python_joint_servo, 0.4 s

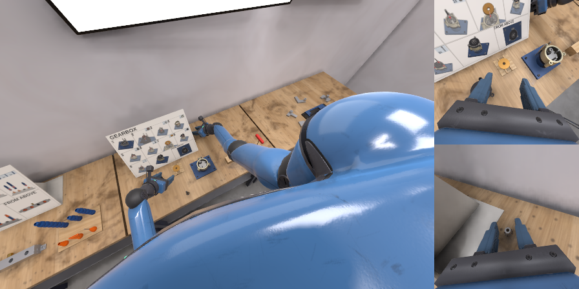R joints 8 31 32 62 -38 94, 707 -179 33, 65 46 -61, 58 -82 0, 36. L joints -6 -18 120 23 -69 144, 430 94 136, 49 -42 -77, -65 -76 0, 60. Torso joints 831. Base. Camera 90 -31 881, 45 -24 -86, -47 -88 0
right.servo_j([0.135, 0.544, 0.565, 1.082, -0.658, 1.649])
right.gripper.move(0.036)
left.servo_j([-0.112, -0.311, 2.086, 0.404, -1.199, 2.505])
left.gripper.move(0.060)
torso.move(0.831)
base.move(0.000, 0.000, 0.000)

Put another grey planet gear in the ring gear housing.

right.servo_j([0.135, 0.545, 0.565, 1.081, -0.658, 1.650])
right.gripper.move(0.000)
